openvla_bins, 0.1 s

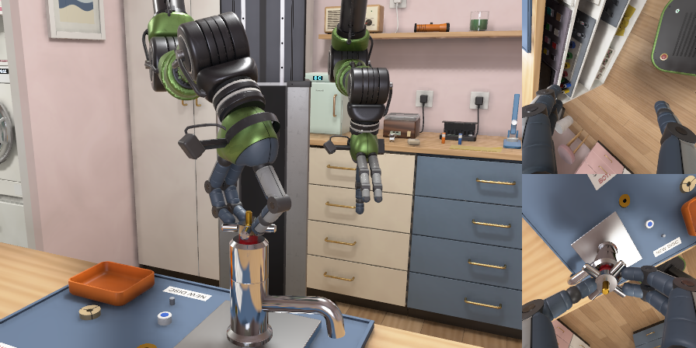R -17 70 640, 0 97 23, -61 -18 78, 30, tips 0 -23 129, 12 24 130, -12 24 131. L 214 56 1047, -2 97 -23, 3 23 97, 126, tips 0 75 145, 12 -74 147, -12 -74 147. Base. Camera 375, 0 -97 -22

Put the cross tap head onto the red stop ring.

128 128 128 128 131 129 30 128 127 129 128 130 129 128 130 129 128 128 128 128 128 128 255 128 128 128 128 128 128 128 128 128 128 128 128
